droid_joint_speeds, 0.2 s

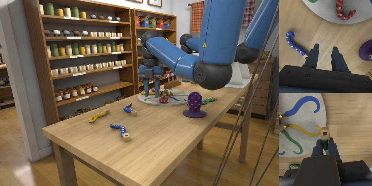R joints -6 17 93 0 -109 -19, 529 -172 75, 0 0 -100, 41 -91 0, 19. L joints -7 0 115 0 -113 133, 424 175 79, 2 -1 -100, -81 -59 -1, 34. Torso joints 743. Base. Camera -167 661 285, 79 -56 -25, -59 -81 -5

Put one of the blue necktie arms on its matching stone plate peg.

[-0.58, -0.17, 0.25, -0.04, -0.06, -0.25, 1.00, 0.75, -0.39, 0.44, -0.01, -0.03, -0.28, 0.63, 0.000, 0.000, 0.000, 0.00]
